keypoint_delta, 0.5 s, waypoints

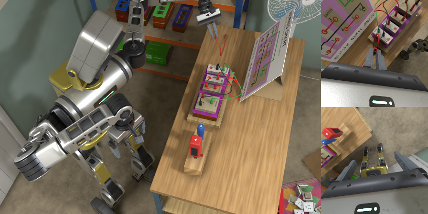R -185 1101 621, 0 100 0, -66 0 -75, 110. L 160 1310 1297, 29 80 -52, -96 22 -19, 9. Base. Camera 1505, -6 82 57, 100 7 0

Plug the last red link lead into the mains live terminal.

R500500500 L501565456483427428466440425 B500500500
